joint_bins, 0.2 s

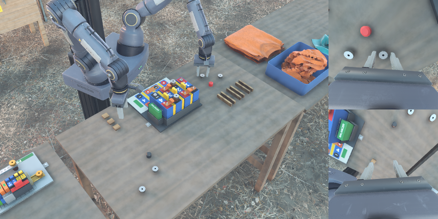R joints 11 7 -8 108 -21 59 -29, 371 -365 216, 1 0 -100, 34 -94 0, 57. L joints 16 47 15 98 -47 44 -35, 486 236 29, 0 0 -100, -91 -41 0, 41. Torso joints 585. Base. Camera 992 -1107 1213, -34 60 -72, 87 49 0

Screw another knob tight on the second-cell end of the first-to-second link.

128 128 128 128 128 128 128 132 128 129 127 128 127 127 128 96 128 128 128 128
